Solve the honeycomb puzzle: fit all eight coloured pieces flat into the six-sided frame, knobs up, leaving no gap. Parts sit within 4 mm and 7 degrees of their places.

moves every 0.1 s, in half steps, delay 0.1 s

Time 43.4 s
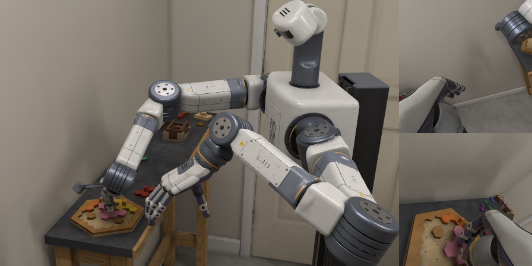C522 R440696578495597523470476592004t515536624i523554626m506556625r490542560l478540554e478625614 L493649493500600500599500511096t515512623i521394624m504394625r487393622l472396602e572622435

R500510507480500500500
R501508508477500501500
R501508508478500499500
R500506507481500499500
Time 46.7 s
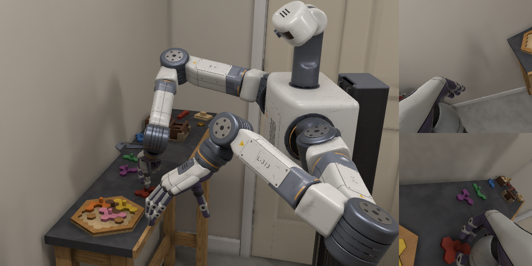C522 R462695618500600500472500596023t515528624i524566626m506566625r490540566l479539560e484613666 L493649493500600500599500511096t515512623i521394624m504394625r488393622l472396602e572623435

R500526500
R500524500t500505500i500493499m500495500
R500512500t500505500i500493499m500495500
R500506500t500505500i500494500m500495500
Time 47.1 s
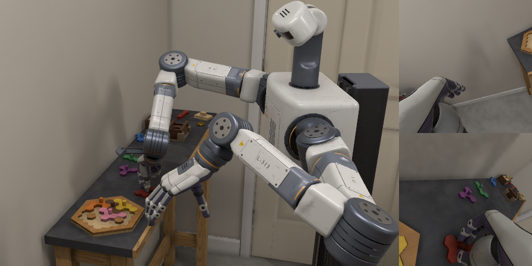C522 R462699618500600500472500596011t515533625i524559625m506561625r490540566l479539560e483615665 L493649493500600500599500511096t515512623i521394624m504394625r487393622l472396602e572623435

Rt500505500m500495500
Rt500501500i500495500m500495500
Rt500504499i499498499m500499499l500500499
Rt501506498m500499499r500500497l500500498
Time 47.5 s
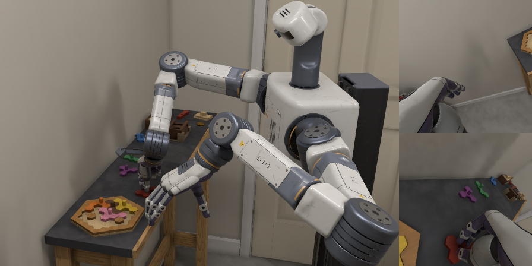C522 R462700618500600500472500596005t515535625i524554626m506557626r490540566l479539560e483616665 L493649493500600500599500511096t515512623i521394624m504394625r488393622l472396602e572623435

R500496500t501509498i499498499m500497499l500500497
R500472500t501507498i500496499m500496499r500500497
R500446500500498500500r500500497l501501497
R499440494500492500500
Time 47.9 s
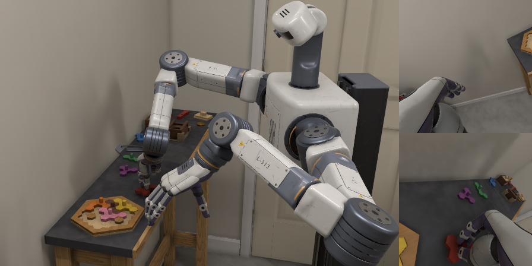C522 R462696618500600500472500596003t515537625i524554626m506557626r490540563l479539557e483614666 L493649493500600500599500511096t515512623i521394624m504394625r487393622l472396602e572623435

R495448486501482498500e504466498
R489472477504466498500t500506498r500501499l500501499e500468490
R485490469504450498500
R485500464504442498500
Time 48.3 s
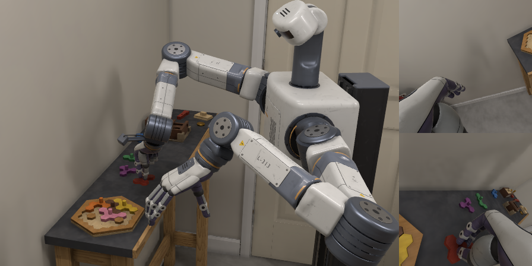C522 R461688615501600502455499589003t515537625i524553626m506557626r490541561l479540555e484608666 L493649493500600500599500511096t515512623i521394624m504394625r488393622l472396602e572622435

R482498460504438498500
R482500460504436498500
R482500460502434497500e503486500
R482500460504434495500e503486502
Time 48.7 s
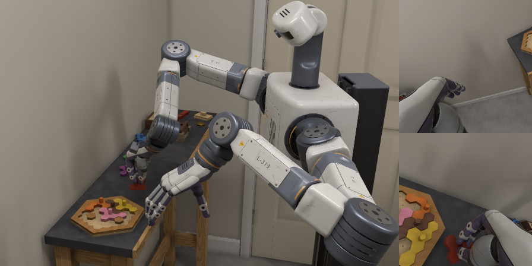C522 R457687607501600505420498561003t515537624i524553626m506557626r490541560l479541554e484606664 L493649493500600500599500511096t515512623i521394624m504394625r487393622l472396602e572623435

R481500459504436495500e504488505
R481500461502436494500m500495497e507490508
R481500461502436494500e507490510
R482500460502436494500e506496512
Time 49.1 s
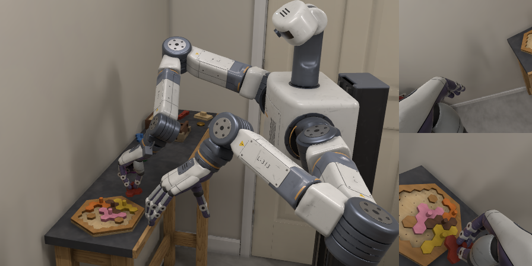C522 R453687598502600509402501517003t515537624i524553626m507557625r490541560l479541554e485603664 L493649493500600500599500511096t515512623i521394624m504394625r487393622l472396602e572622435

R481500459500436493500e506496509
R480500460500436493500e505494506
R481498461500436493500e503494502
R482500460502436491500e500496497
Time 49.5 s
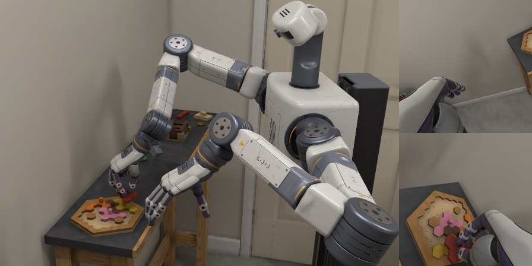C522 R450688590503599512404506471003t515537625i524553625m507557625r490541560l479541554e486602666 L493649493500600500599500511096t515512623i521394624m504394625r487393622l472396602e572622435

R482500460502436491500e496498489
R481500459500436490500e493498482
R480500460501436488500
R480500460501438488500
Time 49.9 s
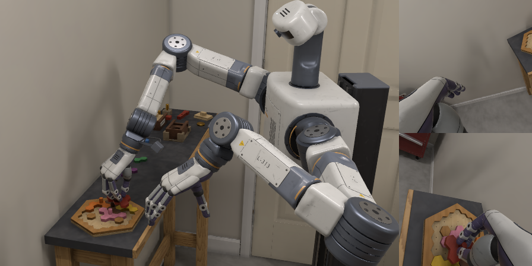C522 R446688581503599515428513432003t515537625i524553625m507557625r490541560l479541554e485601663 L493649493500600500599500511096t515512623i521394624m504394625r487393622l472396602e572622435

R481500459501438488500
R482500460501436488500
R481502461501436488500
R483504463501438488500
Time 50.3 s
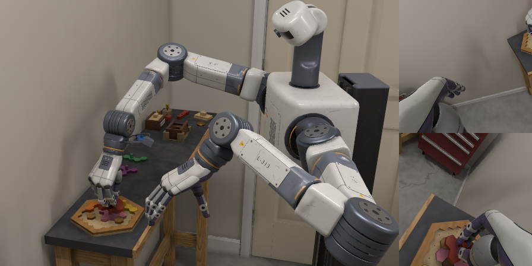C522 R442687573505598518466519408003t515537625i524553625m507557625r490541560l479541554e481607657 L493649493500600500599500511096t515512623i521394624m504394625r487393622l472396602e572622435

R485506467500446490500
R491506476499460492500
R493506485499474494500
R498504493
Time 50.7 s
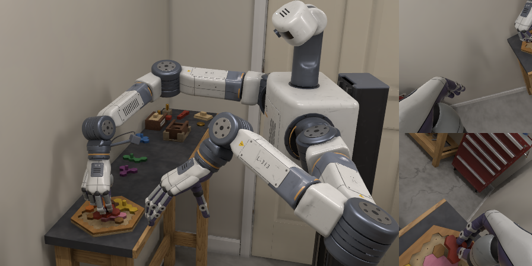C522 R440689567505598520501520402003t515537625i524553625m507557625r490541560l479541554e478618648 L493649493500600500599500511096t515512623i521394624m504394625r487393622l472396602e572622435

hold
hold
Rt502506498i499498499r500501499
hold
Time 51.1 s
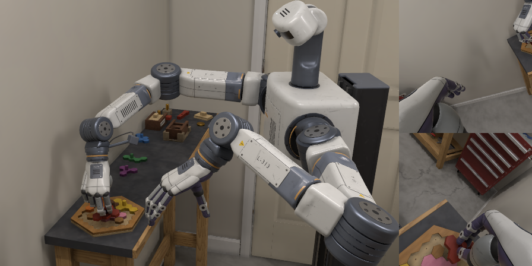C522 R440689566505598520504520402003t515537625i524553625m507557625r490541560l479541554e477619646 L493649493500600500599500511096t515512623i521394624m504394625r487393622l472396602e572622435

hold
R500510500500500497500e501500498
R500520500498498496500
R500524500
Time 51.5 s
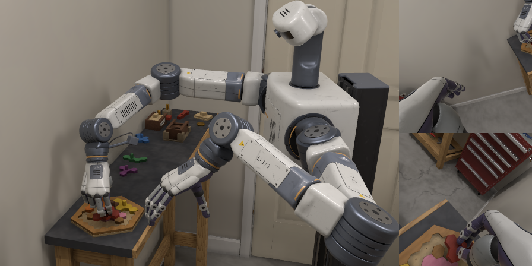C522 R440690566506598520504520402003t516537624i524553625m507557625r490542560l479541554e477619646 L493649493500600500599500511096t515512623i521394624m504394625r487393622l472396602e572622435

R500524500498500499500t500506499m499496499
R500524500
R500520500
R499512494
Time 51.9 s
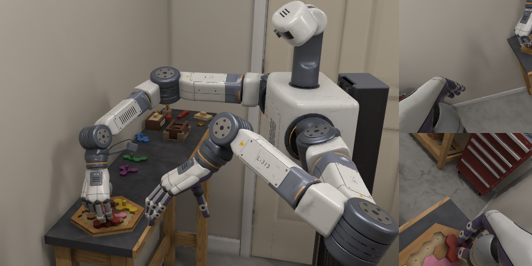C522 R440695566507598519504519402003t516537625i524553625m506556625r490542560l479541554e477623646 L493649493500600500599500511096t515512623i521394624m504394625r488393622l472396602e572622435

R498506493
R498504496493500502500t499506498m500497498
R502506501485500504500m500498499
R502508507479500505500r500499501
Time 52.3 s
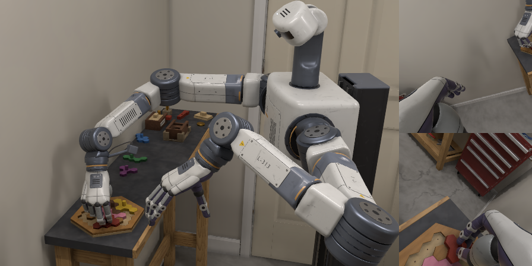C522 R440697566506599516504516401003t516536625i524553625m506556625r490542560l479541554e477624645 L493649493500600500599500511096t515512623i521394624m504394625r487393622l472396602e572622435

R501506508479500505500
R501506508481500506500m500497499
R502506507484500505500
R502506504489500502500t500507498r500501499
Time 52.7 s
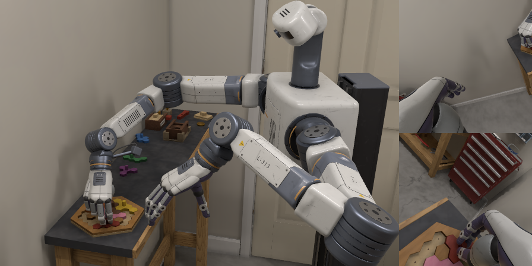C522 R440698567502600502504502400003t515537625i524553625m506556625r490541560l479541554e479629654 L493649493500600500599500511096t515512623i521394624m504394625r487393622l472396602e572622435

Re500502503
hold
hold
Rt500505499i499498500m500497499
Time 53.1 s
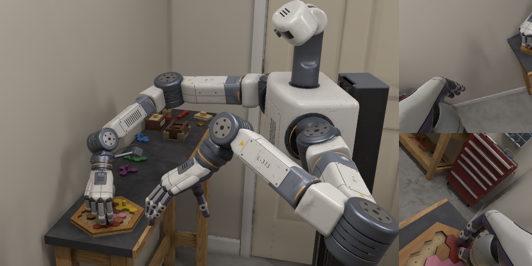C522 R440698567502600498504498400003t515537625i524553625m506556625r490542560l479541554e480630656 L493649493500600500599500511096t515512623i521394624m504394625r487393622l472396602e572622435

R499500502t500502500i500499500m500499500
Rt500499500i500501500m500501500
Rt500497500i500504500m500503500
Rt500495500i500505500m500505500
R500498500t500490499i500513500m500510499r500500502l500500502
R502480501t500490499i500510499m500506499
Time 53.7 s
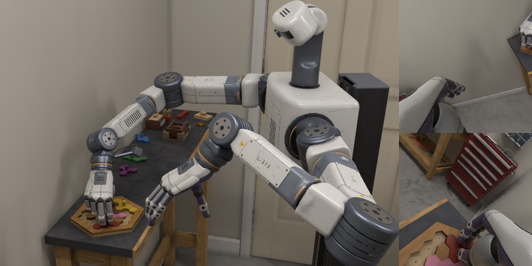C522 R440698567502600499504498400009t515534625i524557626m506560626r490542560l479541554e480630656 L493649493500600500599500511096t515512623i521394624m504394625r487393622l472396602e572622435

R500462503t500494500i500506500m500503500
R499456514500508500500t500500501r499500502l500500502
R502464531500516500500t500502500
R503480560502530501500r500500502e522462561
